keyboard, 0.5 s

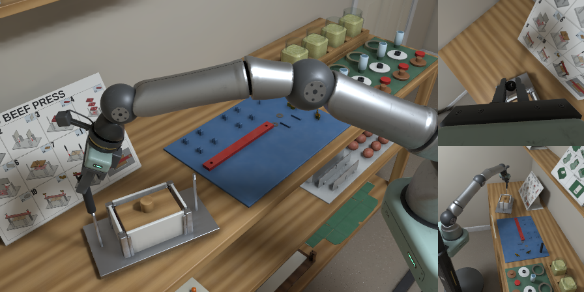R -299 663 689, -49 87 -7, -13 0 99, 19. Base. Camera 892, -1 63 78, 100 1 0

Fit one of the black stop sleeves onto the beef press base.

> d1 f19 w1 x17
